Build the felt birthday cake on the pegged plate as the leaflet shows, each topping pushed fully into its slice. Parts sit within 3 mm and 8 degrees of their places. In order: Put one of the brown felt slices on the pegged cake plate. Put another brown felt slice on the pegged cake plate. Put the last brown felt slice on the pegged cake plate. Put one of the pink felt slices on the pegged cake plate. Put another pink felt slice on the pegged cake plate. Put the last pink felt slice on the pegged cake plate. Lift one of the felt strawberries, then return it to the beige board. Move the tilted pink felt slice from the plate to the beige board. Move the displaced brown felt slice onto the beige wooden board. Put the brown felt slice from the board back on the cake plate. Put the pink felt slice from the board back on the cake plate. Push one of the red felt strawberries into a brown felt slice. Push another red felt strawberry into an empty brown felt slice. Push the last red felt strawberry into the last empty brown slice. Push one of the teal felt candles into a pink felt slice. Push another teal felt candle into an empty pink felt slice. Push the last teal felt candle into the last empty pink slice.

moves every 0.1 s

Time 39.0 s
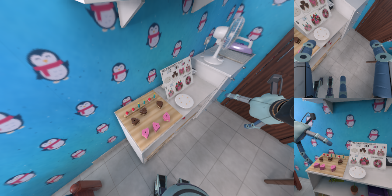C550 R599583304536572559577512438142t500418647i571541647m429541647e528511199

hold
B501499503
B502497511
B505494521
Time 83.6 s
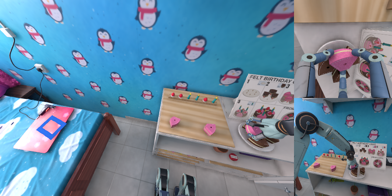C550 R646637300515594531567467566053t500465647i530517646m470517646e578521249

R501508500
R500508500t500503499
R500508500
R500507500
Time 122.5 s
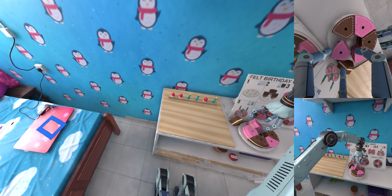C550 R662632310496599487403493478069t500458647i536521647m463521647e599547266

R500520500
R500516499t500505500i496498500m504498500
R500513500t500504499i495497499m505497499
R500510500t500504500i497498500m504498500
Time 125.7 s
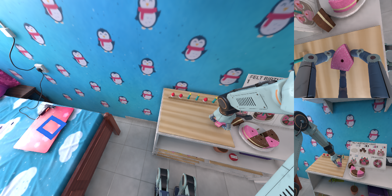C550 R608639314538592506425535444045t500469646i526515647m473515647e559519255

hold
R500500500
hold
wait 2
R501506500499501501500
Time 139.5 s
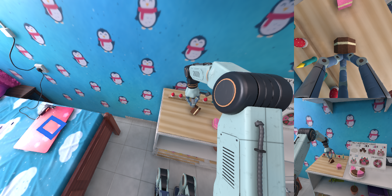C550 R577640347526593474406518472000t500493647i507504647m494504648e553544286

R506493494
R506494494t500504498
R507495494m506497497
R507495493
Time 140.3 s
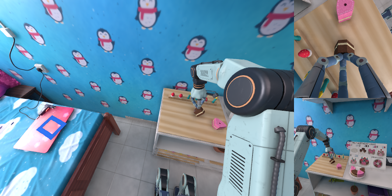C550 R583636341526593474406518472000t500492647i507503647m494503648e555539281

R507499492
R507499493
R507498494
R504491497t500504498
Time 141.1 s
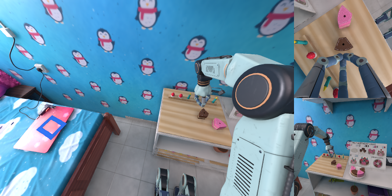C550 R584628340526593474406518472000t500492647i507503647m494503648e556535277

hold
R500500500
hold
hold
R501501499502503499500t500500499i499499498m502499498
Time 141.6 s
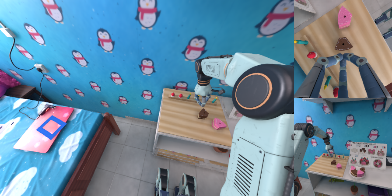C550 R584628340526593474406519472000t500492647i507503647m494503648e556535277

R502501498505507498500t500484501i513507501m487508501
R502501497508510497500t500468501i529516501m471517501
R502501496510512496500t500466500i532519500m467519500
R503502495511513496500t500476499
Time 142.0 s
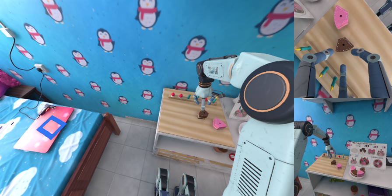C550 R585628338528594481404526490062t500460648i533519648m467519648e556531274

R503502495511514496500m488507498
R503502495511514497500i504503499
R503502496512514497500t500500499
R503502495512514498500
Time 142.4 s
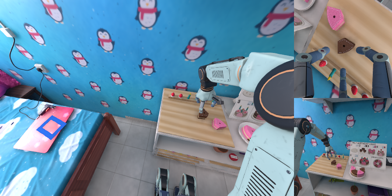C550 R587629337530595492406531516077t500454647i540523647m460523647e555526268

R503502495511513498500t500501500
R503502496511514498500
R503502496511514499500
R503502495511513500500
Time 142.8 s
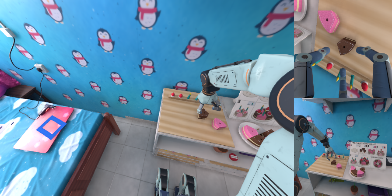C550 R588630335531595502413528540077t500454647i540523647m460523647e555523263

R503502495512514500500
R503502495512514500500
R503502495511512500500
R503502497508509500500
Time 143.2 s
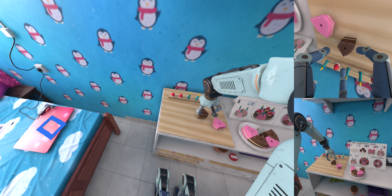C550 R589631333533594512422519560077t500454647i540523647m460523647e555520258

R501501498505507500500
R501500499503504500500
R500500500
hold
hold
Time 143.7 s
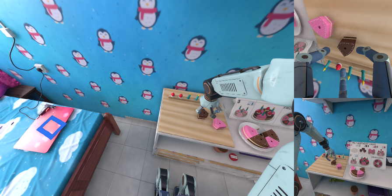C550 R590631333533593514426517565077t500454647i540523647m460523647e554519257

hold
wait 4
R500508499
R500517499
R500522500
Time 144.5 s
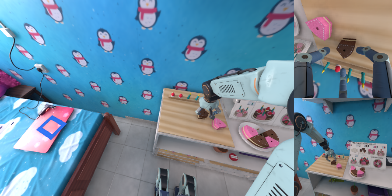C550 R590635333533593514426517564077t500454647i540523647m460523647e555520259

R500522500t500501500i499499500m501499500
R500518500t500504499i495497499m505497499
R500513500t500504500i496498500m504498500
R500510500i496498500m504498500
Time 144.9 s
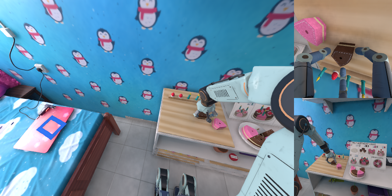C550 R590643333533593514425517564070t500457646i537521646m463521646e556523263

R500508500t500500501i500500501m500500501
R500505500
hold
Rt500501500
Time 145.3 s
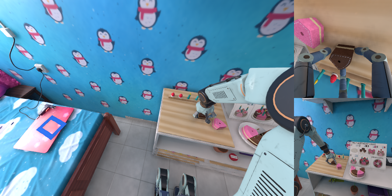C550 R590645333533593514425517564070t500457647i537521647m463522647e556524265

Rt500506499i495497499m505497499
hold
Rt500506500i495497500m505497500
Rt500501500i499500500m504497500
Rt500502499i497498499m503498499
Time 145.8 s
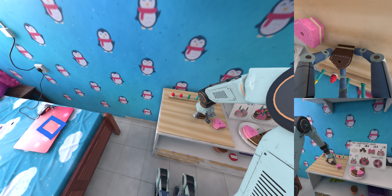C550 R590645333533593514425517564061t500462647i534520647m467519647e556524265

Rt500503499i496497499m504498499
Rt500505499i495497499m504498499
hold
Rm504497499
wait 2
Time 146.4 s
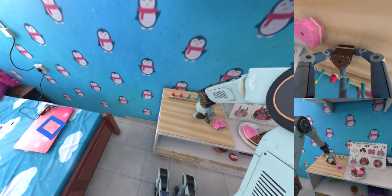C550 R590645333533593514425517564058t500464646i532519646m468519646e556524265

R502489500
R506477498500502500500
R518470494500505501500
R531469490500508501500
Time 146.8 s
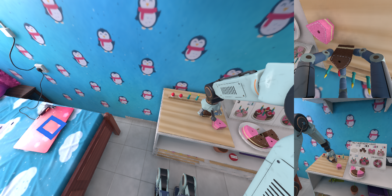C550 R595635331533594512429516568057t500464646i531518646m468518646e556521260

R539472488500510501500
R542476487500511500500
R546483487500513500500
R548490486500513500500
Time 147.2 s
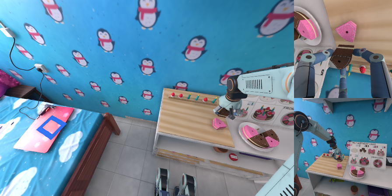C550 R614626325533594506442515580056t500464646i531518646m469518646e560519255

R550496485499513500500
R550499485499514500500
R549500485500514499500
R549500485500513499500
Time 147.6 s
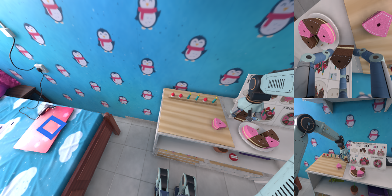C550 R636625317534594499459516590056t500465646i531518646m469518646e568522257

R548502486500513499500
R546504486500512498500
R536506489500509498500i499498500
R524506492500507499500
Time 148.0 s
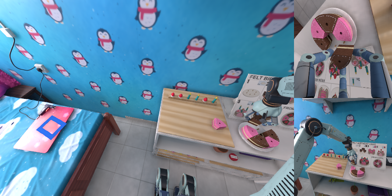C550 R653627312534594494474516595055t500465646i531518646m469518646e577527260

R512504496
Rt500503499i497498499m503497499
R499500500500500499500
hold
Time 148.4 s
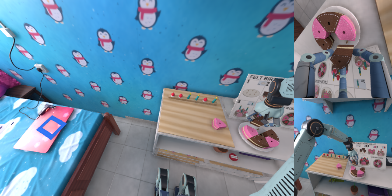C550 R655628311535594493476516596055t500465646i531517646m469517646e579529261

hold
hold
hold
R501505501501501501500
R501511501
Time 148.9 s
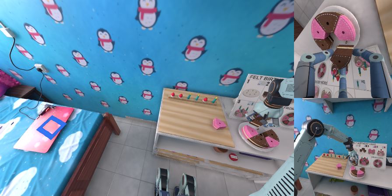C550 R655630311534594493477515596054t500465646i531517646m469517646e579529261

R501514500500501501500
R500514500
R500511499
R501510497
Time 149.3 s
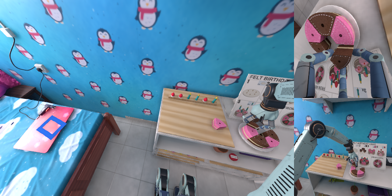C550 R655635311533594493478515596054t500465646i530517646m470517646e581531263

R501509497
R501508499
R500508500
R500508500
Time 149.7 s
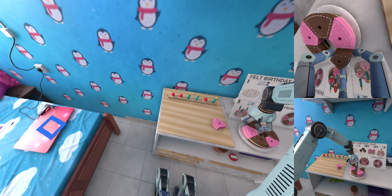C550 R656639310533594493478515596054t500465646i530517646m470517646e582532264

R500507500
R500506500
R500504500
hold
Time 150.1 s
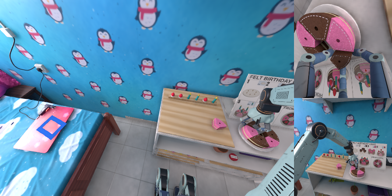C550 R656641310533594493478515596054t500465646i530517646m470517646e583533264

hold
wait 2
R500505500
R500509500t500502500m502499500
R500507500t500501500i499500500m501500500
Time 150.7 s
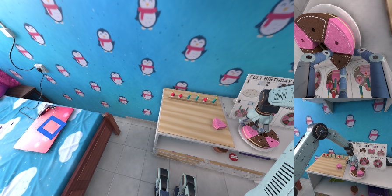C550 R656643310533594493478515596054t500465646i530517646m470517646e583534265

Rt500499500i501501500m499501500
Rt500496500i503502500m497501500
Rt500494500i505503500m495502500
Rt500490500i509505500m491505500
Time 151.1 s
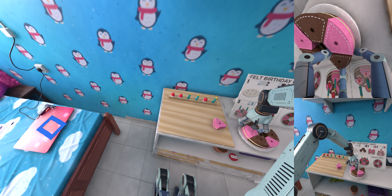C550 R656644310533594493478515596060t500462646i533519646m467518646e584534265

hold
Ri505503501
Rt500498501
hold
hold
Rt500499500
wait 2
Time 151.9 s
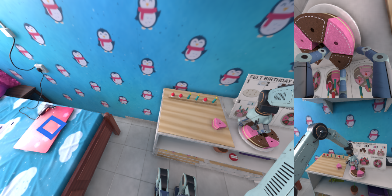C550 R656644310533594493478515596077t500453647i540523647m460523646e584534265

R500490500
R499479500t500501500i498499500m502500501
R494471500500497501500i499500500m500500501
R487470500500493502500
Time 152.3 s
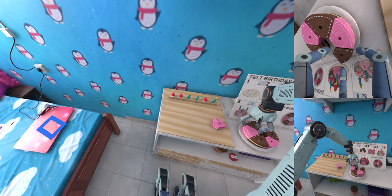C550 R655636311533594494476515596076t500453647i539523647m460523647e581531262

R479481501499489503500t500501500
R473494502499486504500
R470501502500484504500
R469501501500483504500
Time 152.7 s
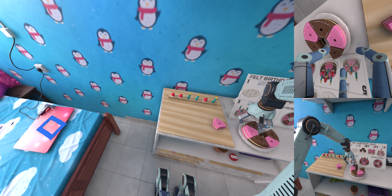C550 R643631311529596500456514589076t500454647i539523647m460523647e574525258

R469501501500483504500
R469501502501483503500
R470501502501483503500
R470500502501483503500
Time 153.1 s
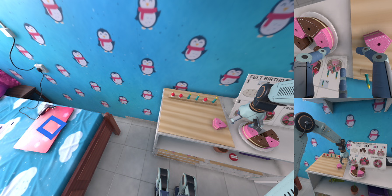C550 R631631312525597507437511577076t500454647i539523647m460523647e568520254

R470501502501483502500
R470501501501484502500
R470500501502484502500
R472501501502485501500
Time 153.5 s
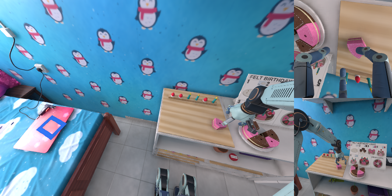C550 R618632313519597514419508558076t500454647i539523647m460523647e563517250

R478501502501488501500
R486500501501491501500
R493500501
R497500500
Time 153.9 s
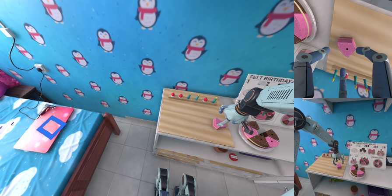C550 R609632314516597519410506544076t500454647i539523647m460523647e560515248

hold
hold
hold
R500508500
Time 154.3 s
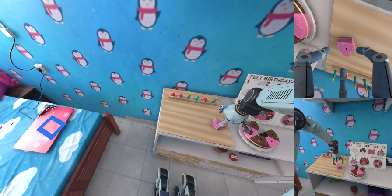C550 R609632314516597519411506544076t500454647i539523647m460523647e560515247

R500517500
R500522500
R500523500t500501500i499499500m501500500
R500519500t500504499i495497499m505497499
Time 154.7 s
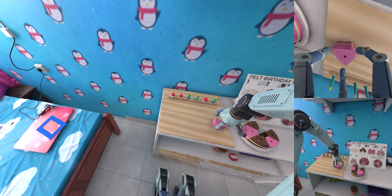C550 R609642314515597519411506544075t500454647i539523647m460523647e563518252

R500513500t500504500i497498500m504498500
R500510500i496498499m504498499
R500508500t500500501i500499500m501500500
R500505500t500501500i501500500
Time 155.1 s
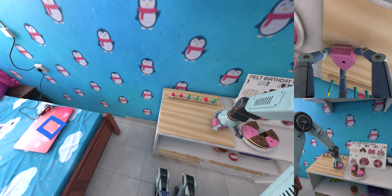C550 R609646314515597519411506544068t500457647i536520646m464521646e565520255

hold
hold
Rt500505500i496498500m504497500
Rt500505500
Rt500505500i496498500m504497500
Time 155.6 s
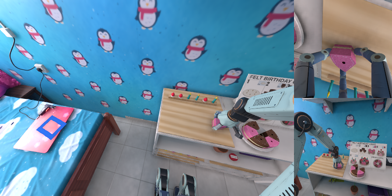C550 R609646314515597519411506544062t500462647i534520646m466519647e565520255

Rt500502500i500500501m504498500
Rt500503499i497498499
Rt500504499i495497499m504498499
Rt500504499i494496499m504498499
